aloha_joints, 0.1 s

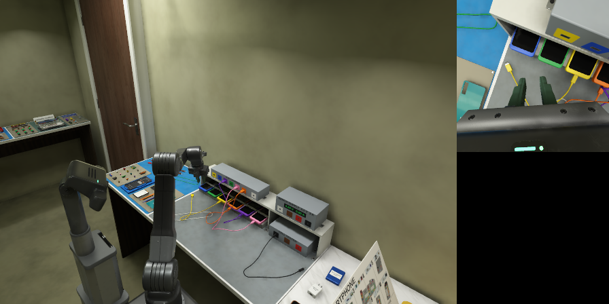R joints -42 38 63 -6 61 18, 590 370 146, 28 14 -95, 44 -90 0, 24. Torso joints 324. Base. Camera -330 -733 1013, 65 63 -43, 70 -72 1
[-0.740, 0.670, 1.098, -0.100, 1.070, 0.317, 0.22, 0.324, 0.000, 0.000, 0.000]

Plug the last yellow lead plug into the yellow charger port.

[-0.770, 0.753, 1.064, -0.052, 1.038, 0.179, 0.22, 0.324, 0.000, 0.000, -0.001]
